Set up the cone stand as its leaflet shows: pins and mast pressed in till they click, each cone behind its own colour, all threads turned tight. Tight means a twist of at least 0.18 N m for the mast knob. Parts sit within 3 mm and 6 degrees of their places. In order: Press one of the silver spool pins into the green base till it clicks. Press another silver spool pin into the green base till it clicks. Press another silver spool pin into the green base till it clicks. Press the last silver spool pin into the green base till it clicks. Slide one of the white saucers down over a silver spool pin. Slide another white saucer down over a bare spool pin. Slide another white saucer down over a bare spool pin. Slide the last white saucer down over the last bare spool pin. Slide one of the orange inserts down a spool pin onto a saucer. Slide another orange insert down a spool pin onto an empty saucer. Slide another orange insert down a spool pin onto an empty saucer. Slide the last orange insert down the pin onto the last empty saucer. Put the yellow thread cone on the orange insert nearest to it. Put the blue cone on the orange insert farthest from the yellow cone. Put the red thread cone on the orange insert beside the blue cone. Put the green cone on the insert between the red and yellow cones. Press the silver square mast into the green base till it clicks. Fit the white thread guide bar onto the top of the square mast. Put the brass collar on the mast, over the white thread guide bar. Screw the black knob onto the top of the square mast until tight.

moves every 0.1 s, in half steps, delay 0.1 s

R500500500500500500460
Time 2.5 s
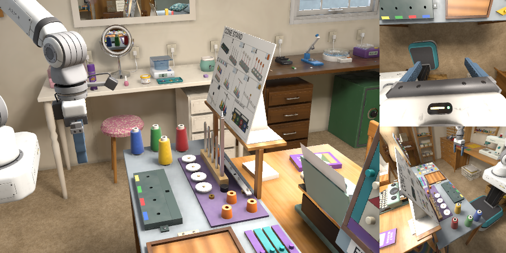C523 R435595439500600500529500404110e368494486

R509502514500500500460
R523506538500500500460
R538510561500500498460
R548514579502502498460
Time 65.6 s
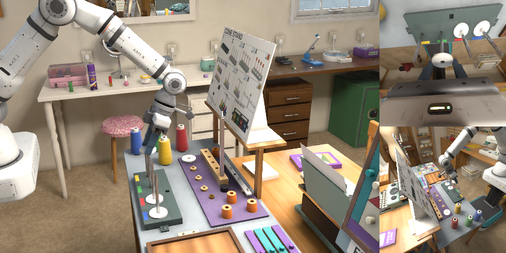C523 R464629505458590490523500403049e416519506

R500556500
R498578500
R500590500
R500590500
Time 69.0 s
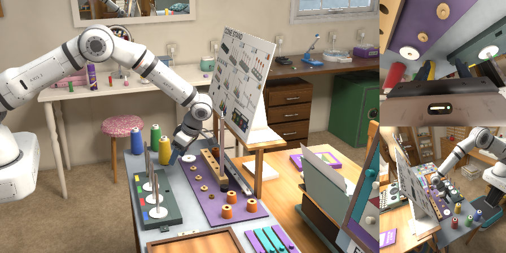C523 R487653536462590521451499413063e435546514

R532508571502538500500
R532516569500538500500
R525522556500534500500
R516528535502524500500
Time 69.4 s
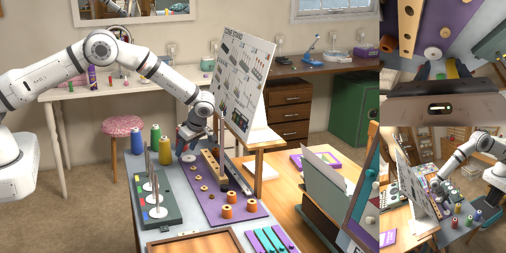C523 R495655551470590531428500431063e437550519

R508524517502514500500
R503512505
R500500502500502498500
hold
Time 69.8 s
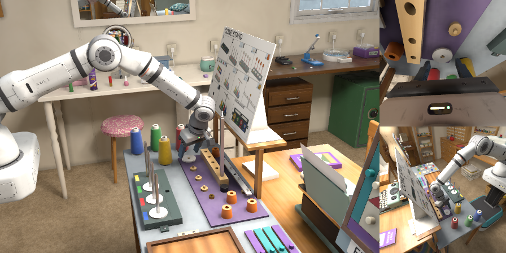C523 R497659557474590535420500441063e438554521

hold
R500518498
R500532498
R500524500
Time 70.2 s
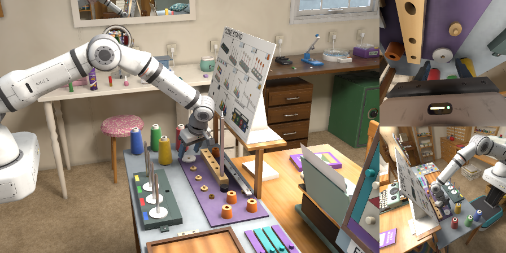C523 R497660557475590535419500441063e438554521

R500508500
hold
hold
R500498500500500500483
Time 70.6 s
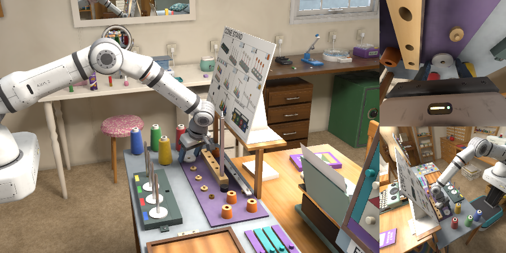C523 R497664556475590535419500441063e439557521

hold
hold
hold
hold
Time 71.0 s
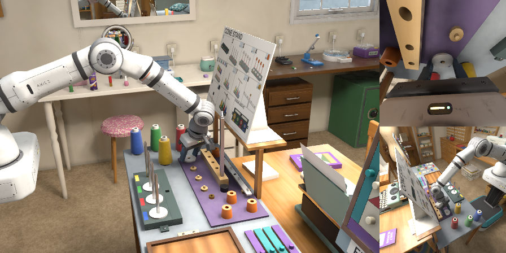C523 R497663556475590535419500441049e439556521

R500492500
R500482500
R500464500
R498452498500498500500
R493442487500484500500
